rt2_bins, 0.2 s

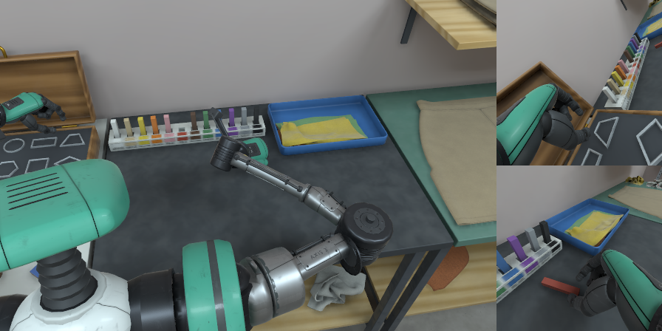R 582 -338 835, 52 15 -84, 28 -96 0, 14, tips 15 27 124, 15 67 125, 7 43 74, -10 41 66, -21 39 60. L 695 143 926, 31 -36 -88, -58 67 -47, 12, tips 15 -28 125, 16 -67 126, 6 -43 74, -10 -40 66, -22 -39 59. Base. Camera -183 -200 1593, 69 -13 -72, -18 -98 1

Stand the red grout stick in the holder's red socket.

0 128 128 123 128 128 128 219 128 128 128 128 128 128 128 128 128 128 128 128 128 128 128 128 128 128 128 128 128 223 128 128 128 128 128 128 128 128 128 128 128 128 128 128 128 128 128 128
